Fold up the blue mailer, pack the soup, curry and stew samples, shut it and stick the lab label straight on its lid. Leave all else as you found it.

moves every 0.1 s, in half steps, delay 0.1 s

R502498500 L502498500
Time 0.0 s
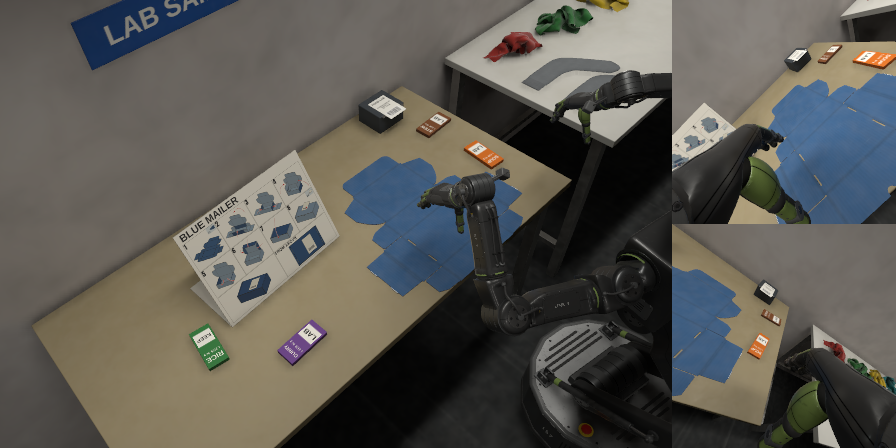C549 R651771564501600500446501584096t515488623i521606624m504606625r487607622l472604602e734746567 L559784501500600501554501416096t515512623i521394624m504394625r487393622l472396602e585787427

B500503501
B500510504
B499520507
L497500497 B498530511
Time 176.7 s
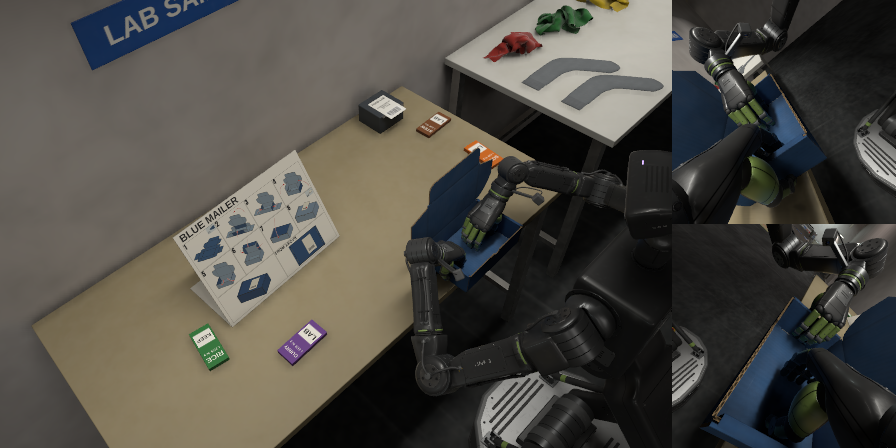C549 R592830516499600500428500430058t515510624i522584625m504584625r487586622l472588609e676808539 L564827485506600502429505430023t516468623i521430626m504430625r488428621l473433609e546814404

L498502498t501486495i500513497m500507498r500501500l500502500
L495504495t501485495r500502500
L494502493498500498500t501484495i500514497m500508498l500501500
L496500493497500495500
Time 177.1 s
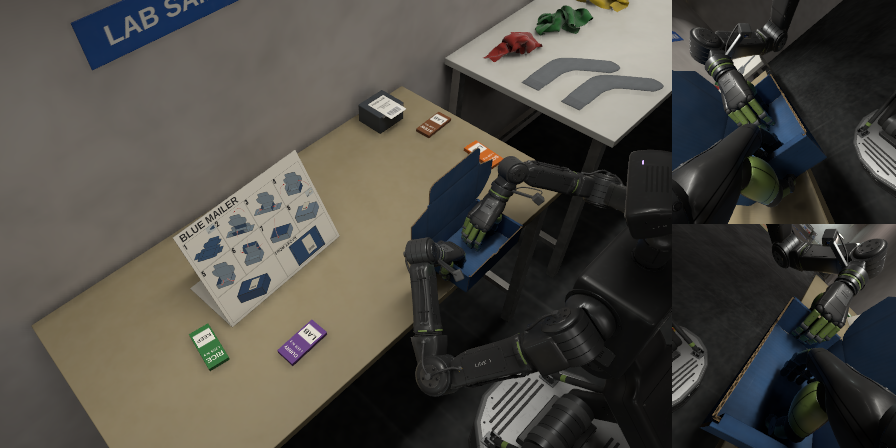C549 R592830516499600500428500431058t515510624i522584625m504584625r487586622l472588609e676808539 L563827485506600502429506430022t515467623i521430626m504429625r488429621l472434609e546813403

L497496495499500494500t502483494i500516496r500502500l500502500
R504526501 L499494494499500494500
L501492494497500495500t502482493i500517495m501510497r500503500
L503488495499500494500t502480492i499518495m501510497l501503499
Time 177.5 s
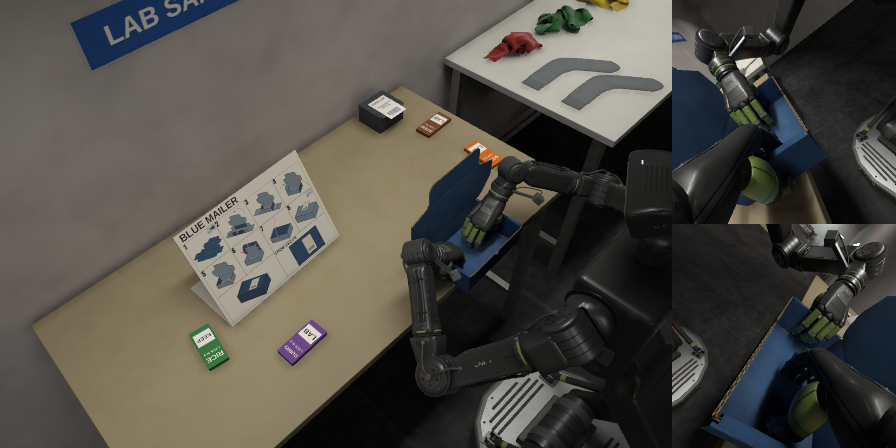C549 R592830516499600500428500430058t515511624i522584625m504584625r487586622l472588609e676808539 L563827485511599501429508430020t515466623i521432626m504431625r487430621l472434609e546814403

L503486497499500494500t503479492m501510497r500503500
L502486500499500494500t503477491i500516495r500503499
L502486502t504476490i500516495m500507498r500503499l500501500
Lt504475489i500516495m500507498r500503500l499500500
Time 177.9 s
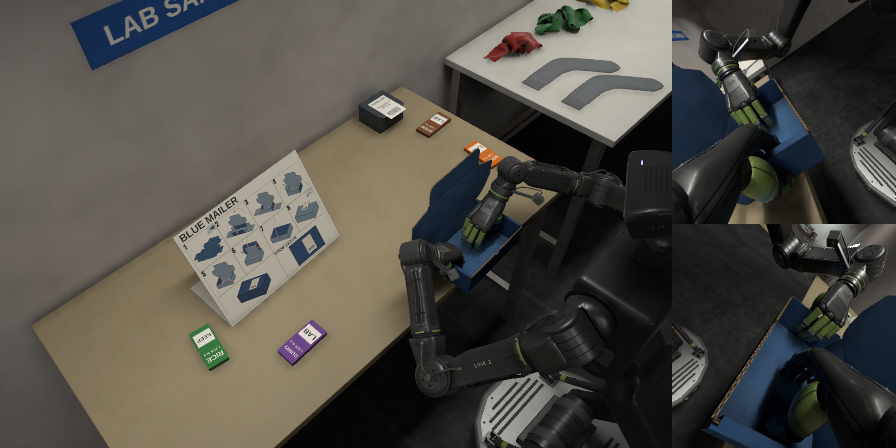C549 R592830515499600500428499430058t515510624i522583625m505583625r487586622l472588609e676808539 L564826484514599499430510429011t515463623i521437625m504437624r487435620l473437609e546814403

Lt505474488i499516495m500507498
Lt505473486i499516494m500507498r500502500
Lt505471486i499515495r500503499
Lt505471485i500515495m500505499l500501500
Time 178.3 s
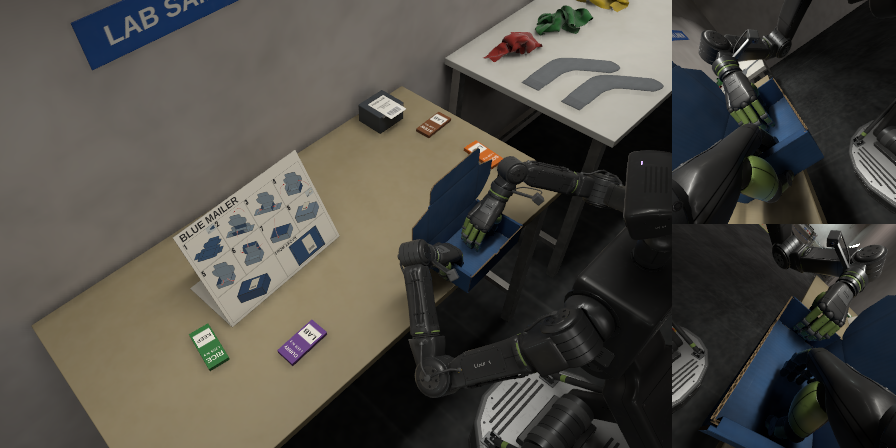C549 R591830515499600500428499430059t514510624i522583625m505583625r487586622l472588609e676808539 L563826483514599499430509429004t515461622i520442624m504441624r488437620l472436609e546814403

Lt505476488i500512495m500504499
Lt502491496i500505498m500502499r500499500l501500500
L506490507502500502500t500501500i499499500m500499500r500497501l500498500
L504492507503500505500t500503500i500497500m500497500r500495501l500496500
L502496508502500508500t500503500i500495500m500494500r500494500l499495500
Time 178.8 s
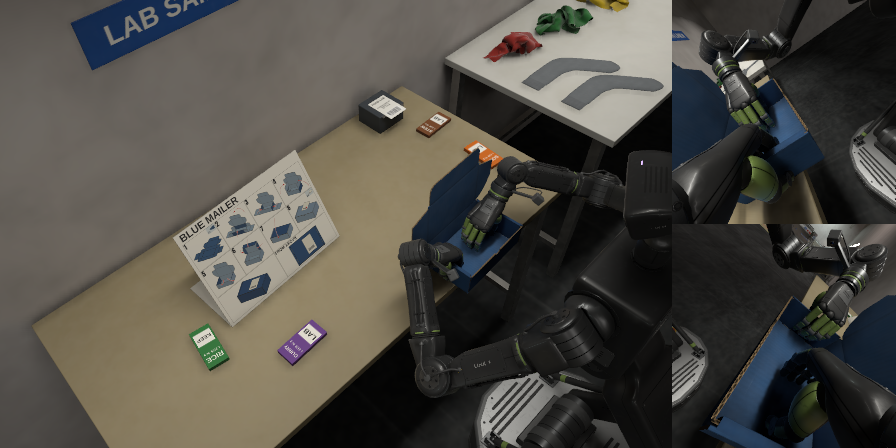C549 R592830515499600500428500430059t514510624i522583625m505583625r487586622l472588609e676808539 L564826484513599500430509429008t515464623i520441625m504441624r487437621l473436609e546813403

L499502506502500508500m500496500r500499500
L499506504501502506500i500498500l500499500
L499506504501502506500t500500499
hold
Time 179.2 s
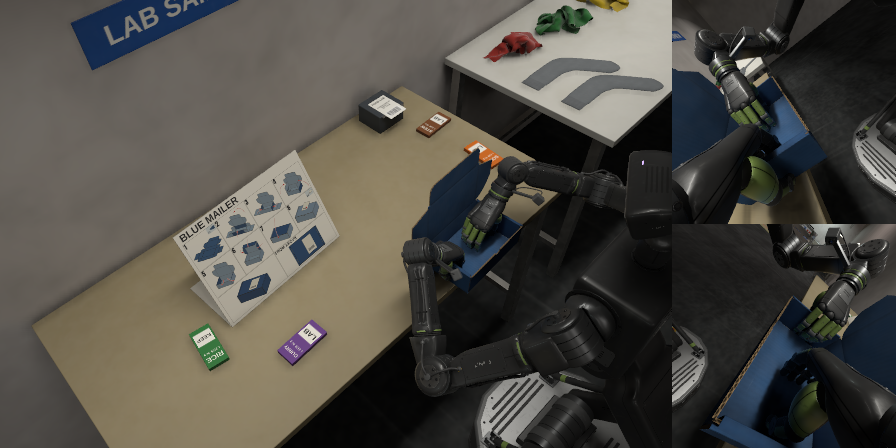C549 R592830515499600500428500430059t514510624i522584625m505584625r487586622l472588609e676808539 L563826484508600501429506430015t515466623i520437624m504436624r488435621l472432609e545813403

L498500502500500502500
hold
Lt500499500
L500500502
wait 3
L502500500
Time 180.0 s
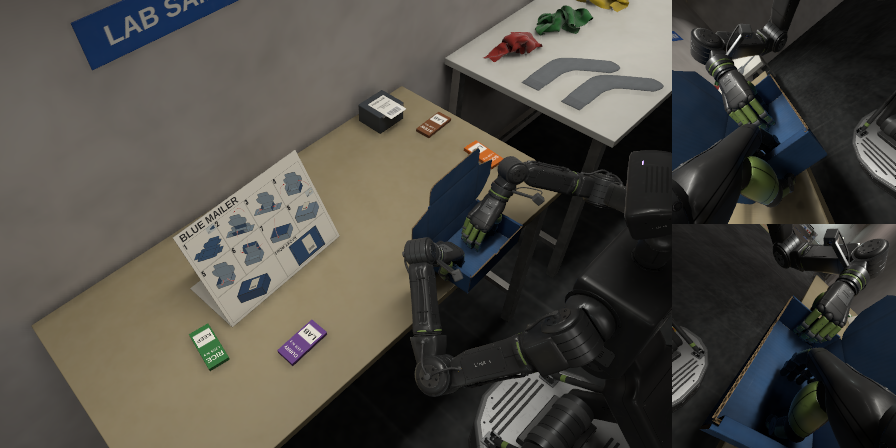C549 R592830515499600500428500430059t514510624i522584625m505584625r487586622l472588609e676808539 L563827485506600502429506430015t515467622i520437624m504436624r488435621l472432609e545813403

hold
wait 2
Lt500501502i501502501m500502501r500503501l500504501
hold
L498502502t500500502i500503501m500503501r500504501l500505500
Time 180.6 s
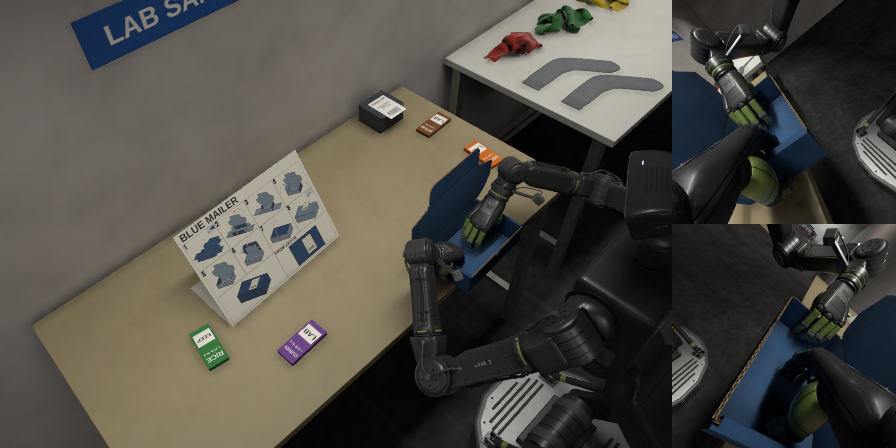C549 R592830515499600500428500430059t514510624i522584625m505584625r487586622l472588609e676808539 L563827484506600501429506430015t515467623i521437625m504437624r487435621l472433609e545813403

Lt500497500i500505500m500504500r500505500l500506500
Lt500495500i500506500m500505500r500505500l500506500
Lt500495500i500506500m500505500r500506500l500505500
Lt500501500i500501499m500505500r500505500l500506500
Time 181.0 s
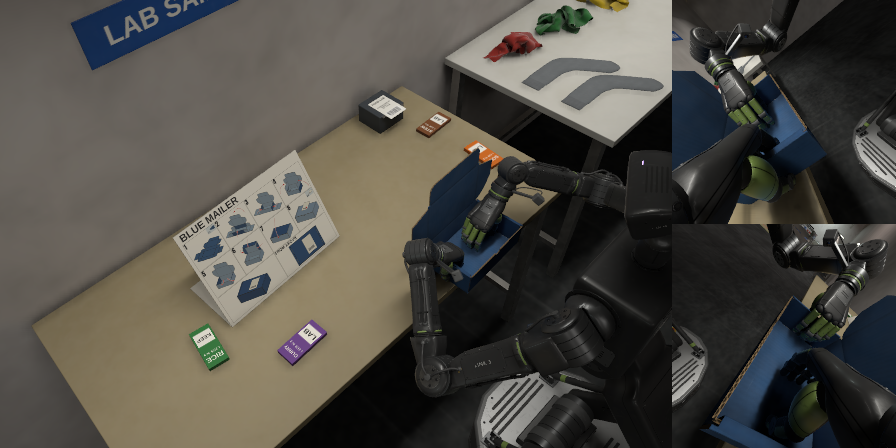C549 R592830515499600500428500430059t514510624i522584625m505584625r487586622l472588609e676808539 L563827485506600501429506430008t515466625i521443626m504442625r487442622l472441609e545813403

Lm500505500r500506500l500505500
L500500500t501492497i500506498m500501499r500502499l500505500
Lt503473490i499514495m501504497r501504498l501502499
Lt505460480i498521491m501508495r501506497l501503499
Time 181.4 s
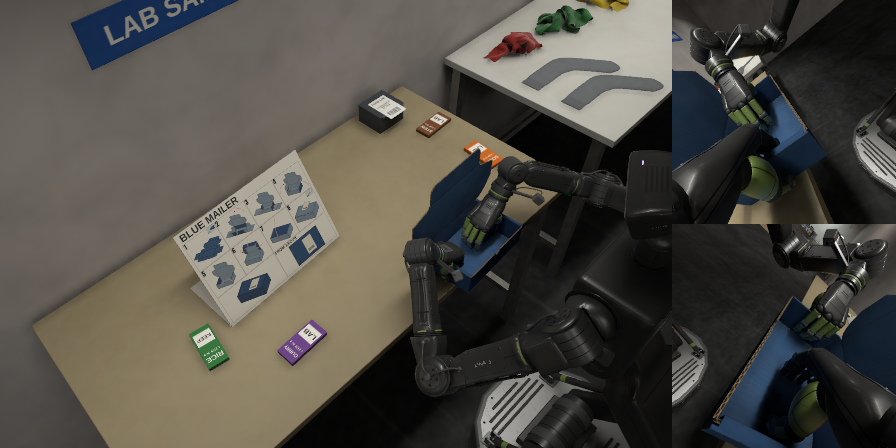C549 R592830515499600500428500430059t514510624i522584625m505584625r487586622l472588609e676808539 L563827485506600502429506430006t515466624i521445625m504445625r487446622l472446610e545813403

Lt507456475i498524488m501511494
hold
Lt506458476l502504499
L500502500
hold
L498504500
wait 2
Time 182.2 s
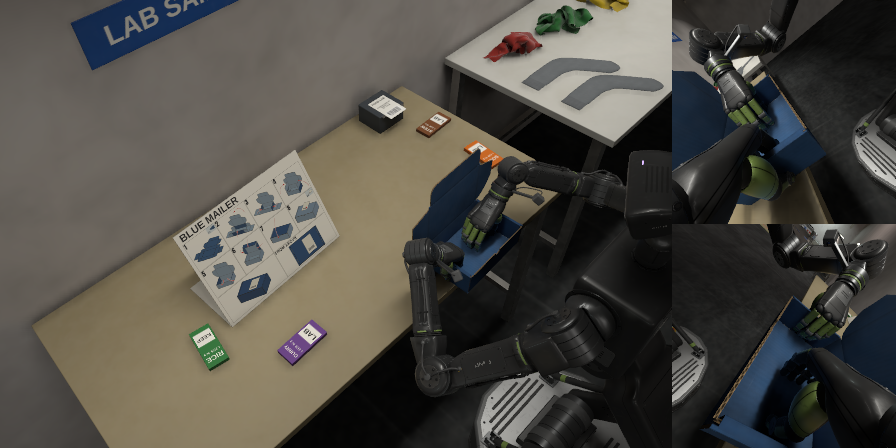C549 R592830515499600500428500430059t514510624i522584625m505584625r487586622l472588609e676808539 L563827484506600502428506431003t515463624i521445625m505445625r487446622l472446610e545813403

L498502498
L500500498499498496500
L500494498499498494500
L502490498499498494500
L503486497499496494500
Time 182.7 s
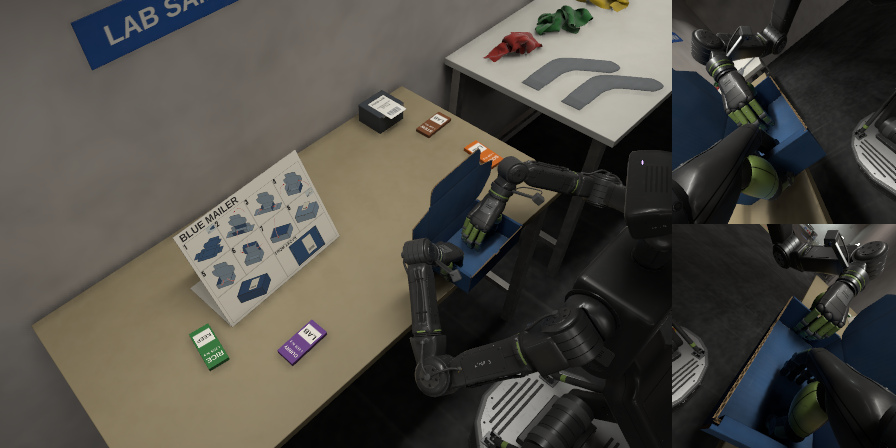C549 R592830515499600500428500430059t514510624i522584625m505584625r487586622l472588609e676808539 L563827484509600501428507431003t515463624i521445625m505445625r487446622l472446610e545813403

L504482499499496494500
L502478502501498494500
L502478502501498494500
L502478502501498494500i498525487m500510495r501507497l502504498
